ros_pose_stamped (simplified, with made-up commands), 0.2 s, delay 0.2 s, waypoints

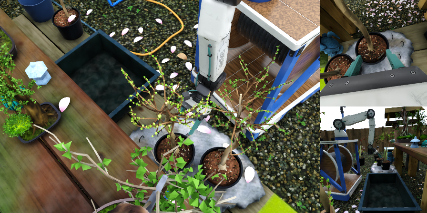R 739 160 258, 69 15 -71, 17 -99 -5, 70. Camera 1059 548 1276, -25 -44 -86, -81 58 -6
pose: {position: {x: 0.7386, y: 0.1600, z: 0.2583}, orientation: {x: -0.921, y: -0.068, z: -0.380, w: 0.053}}
gripper: {position: 0.0700}

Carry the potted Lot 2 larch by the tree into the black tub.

pose: {position: {x: 0.7560, y: 0.1658, z: 0.2567}, orientation: {x: -0.921, y: -0.068, z: -0.380, w: 0.053}}
